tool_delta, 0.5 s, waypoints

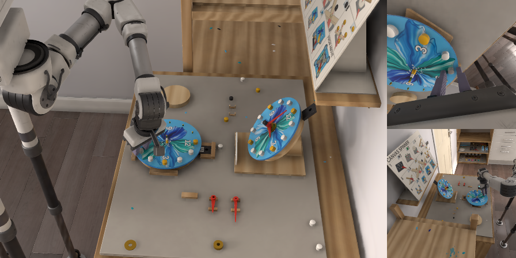R -164 1030 982, -22 94 26, -76 0 -65, 24. Base. Camera 1089, -1 70 72, 100 1 0

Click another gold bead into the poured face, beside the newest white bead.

R492488475500501501501
